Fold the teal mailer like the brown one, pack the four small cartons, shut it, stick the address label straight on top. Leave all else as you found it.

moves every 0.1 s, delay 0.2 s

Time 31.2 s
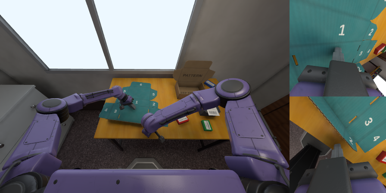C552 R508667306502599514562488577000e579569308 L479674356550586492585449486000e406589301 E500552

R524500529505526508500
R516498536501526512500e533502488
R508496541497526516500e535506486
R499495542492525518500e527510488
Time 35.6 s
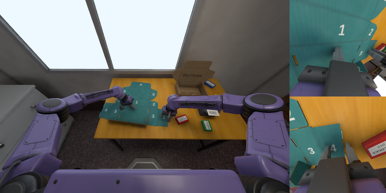C552 R540675335493600501599507485050e604576296 L479675356550586492585449485000e406590301 E500552

R486504503 L505511499
R488500503
R491495503
R489487504
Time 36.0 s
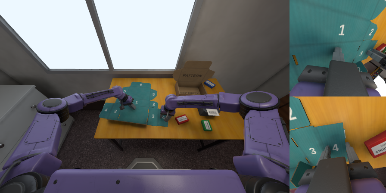C552 R538675335495600501599505485051e601576299 L479675356549587492585450485000e406590302 E500552

R487479504e500492500
R481472505500500503507e498490501 L504511499
R477472506500500503490e496490502 L503513498
R473484507501499504500 L502512498
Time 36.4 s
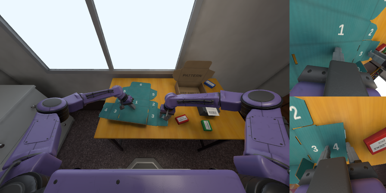C552 R537671335495600500599505485052e601574299 L479674356549587493586451485000e406589302 E500552

R470498507501499505460 L501512498
R474507506501499505460
R498502504499500500504 L499504504499500500500 B500500500
R508501504 B500500500
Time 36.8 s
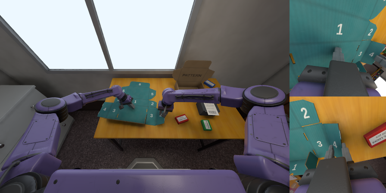C552 R531663337496600500599504485012e598570301 L477673357548587493586451485000e404589303 E500552

L497501506501499501500
R506499500 L498501506
L498502506501499501500
L499503503
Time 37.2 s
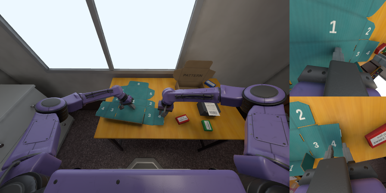C552 R533663336497600499599503485032e599569300 L479674355549587492585450485000e406589301 E500552

hold
R499501501 L498503501
hold
hold
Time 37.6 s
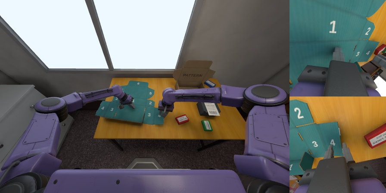C552 R533663336497600499599503485032e599568299 L478673356549587493586451485000e405588301 E500552

hold
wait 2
R498505502501500501518 L496498502499500500500
R497510503e500510501 L492494504
R497515503501501502500e500513501 L484494509499499500500
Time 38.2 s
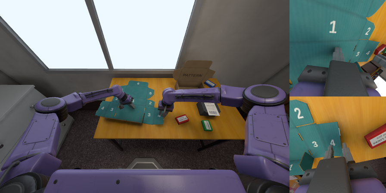C552 R533663336496600499599503485032e599569299 L478673356549587493586451485000e405588301 E500552

R498515503501501503500 L479497512
R499513501 L482505509
R499510501 L490510505
R500509500 L497513502
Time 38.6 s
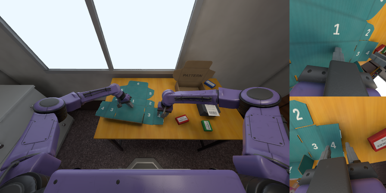C552 R532668336494600500599506484050e599573299 L473672358549587492586450486000e404588300 E500552

R499508500 L500512501
R495507501 L500511501500500500500
R491506503 L501511501
R489503504
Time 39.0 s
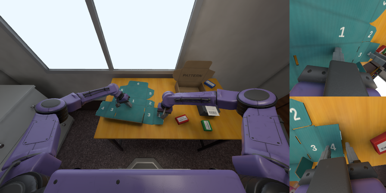C552 R532671337493600501598507484050e598574300 L471674361550587493585450486000e405590301 E500552

R490499504 L502510500
R490492504
R488486504
R484482505
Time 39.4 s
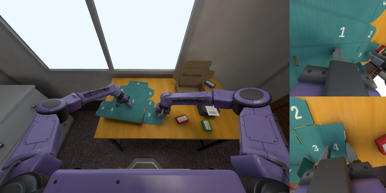C552 R529672338493600501598507484050e596575302 L471674361550586492585449487000e405590301 E500552

R480482505e491492504
R477484506e491495504
R479488506500500501490
R485498505500500502500 L501510501
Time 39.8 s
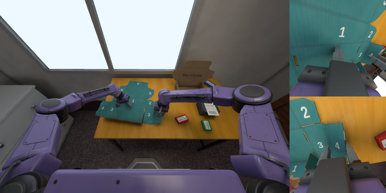C552 R525666338494600501598506484050e593571303 L471674361549587493586450486000e405590301 E500552

R492508503 L500510501
R497511502500500502500
R499508502
hold
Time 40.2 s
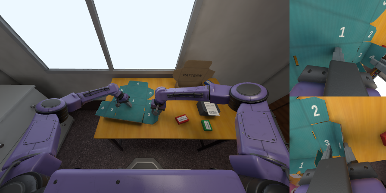C552 R520663339493600501598507484041e590571304 L471674361550586492585450487000e405590301 E500552

R499504502500500501460
hold
hold
hold
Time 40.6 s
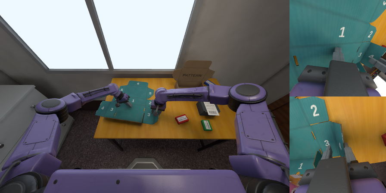C552 R520664339492600502598508484038e590572304 L471674361550586493585450487000e405590301 E500552

R499505502499500499500
R496495503499500496500
R492483503498500491500e480486507
R484471505497500486500e464479511
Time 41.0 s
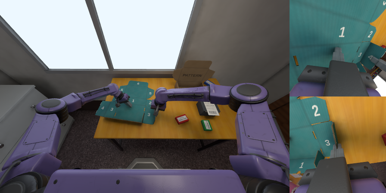C552 R520664340491600502598509484002e591571304 L471674361550586493585449486000e405590301 E500552

R476465506497500482500e450476512
R471469507497500483500e443480511
R471476507497500485500e447487507
R476486506499500490500
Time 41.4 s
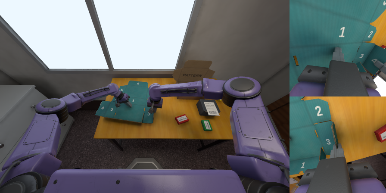C552 R516656340507600499598493484002e580565307 L471674361550586493585450487000e404590301 E500552

R483493505499500494516
R490499504500500498500
R495501503
hold
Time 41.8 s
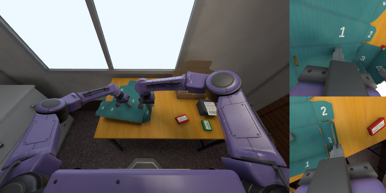C552 R508649341524597496596476484013e564562309 L471674361550586493585449487000e405590301 E500552

R500500504500500501532
R503497512500500500500
R507495523500500501500
R512498537501500505500
